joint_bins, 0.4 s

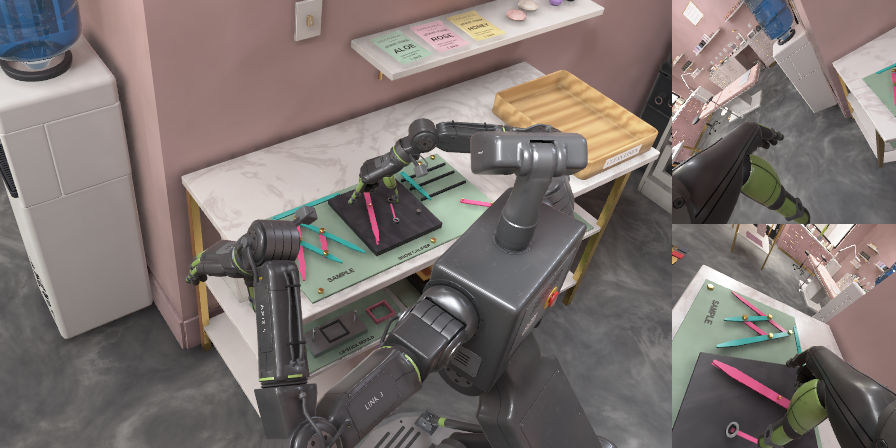R joints 55 66 -60 110 79 -55 -4, 466 -248 76, 0 -1 -100, 72 69 -1, 70, tips 15 -12 123, 15 103 125, 7 43 74, -10 40 66, -21 39 59. L joints 6 95 38 121 97 -94 34, 345 373 356, 0 0 -100, -100 0 0, 96, tips 15 12 123, 21 -106 124, 4 -106 125, -13 -107 122, -28 -104 102. Torso joints 362. Base. Camera -244 932 1289, 41 -60 -69, -78 -62 7

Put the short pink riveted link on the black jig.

113 164 131 154 109 144 173 110 128 144 121 128 114 123 128 128 128 128 128 128 128 128 128 128 128 128 128 128 128 128 255 128 128 128 128 128 128 128 128 128 128 128 128 128 128 128 128 128 128 128
